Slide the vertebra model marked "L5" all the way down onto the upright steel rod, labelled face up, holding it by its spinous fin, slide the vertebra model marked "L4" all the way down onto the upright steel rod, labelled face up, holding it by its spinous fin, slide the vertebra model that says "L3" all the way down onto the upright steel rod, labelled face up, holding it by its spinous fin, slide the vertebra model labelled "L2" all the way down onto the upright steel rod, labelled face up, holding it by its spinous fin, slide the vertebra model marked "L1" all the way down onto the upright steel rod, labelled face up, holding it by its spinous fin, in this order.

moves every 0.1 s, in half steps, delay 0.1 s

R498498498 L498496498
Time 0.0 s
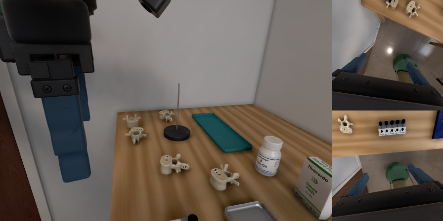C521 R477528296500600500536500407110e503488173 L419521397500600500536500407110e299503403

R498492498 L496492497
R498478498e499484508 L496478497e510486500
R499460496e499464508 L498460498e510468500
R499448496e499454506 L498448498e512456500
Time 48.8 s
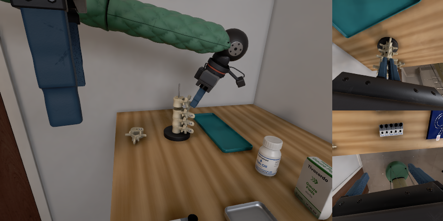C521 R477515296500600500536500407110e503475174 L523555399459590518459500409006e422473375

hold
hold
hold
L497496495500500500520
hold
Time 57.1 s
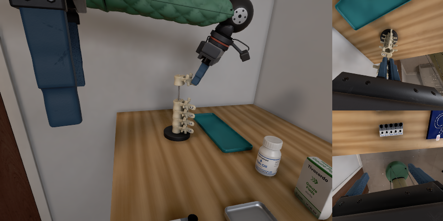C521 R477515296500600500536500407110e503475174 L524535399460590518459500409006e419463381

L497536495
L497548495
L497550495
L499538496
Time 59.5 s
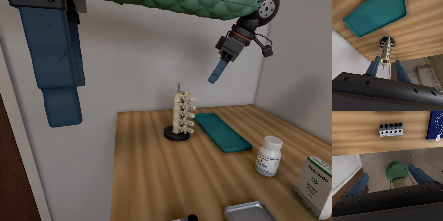C521 R477515296500600500536500407110e503475174 L537529393459590518460500409042e432460368

L501490494
hold
hold
hold
hold
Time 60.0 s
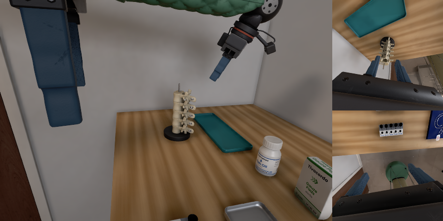C521 R477515296500600500536500407110e503475174 L537528393459590518459500409042e433460368

hold
hold
hold
hold
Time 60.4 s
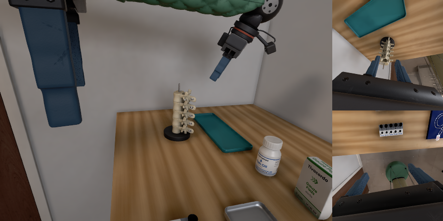C521 R477515296500600500536500407110e503475174 L537528393459590518459500409042e433460368

hold
hold
hold
hold
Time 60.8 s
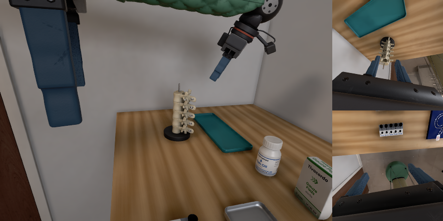C521 R477515296500600500536500407110e503475174 L537528393459590518459500409042e433460368

done
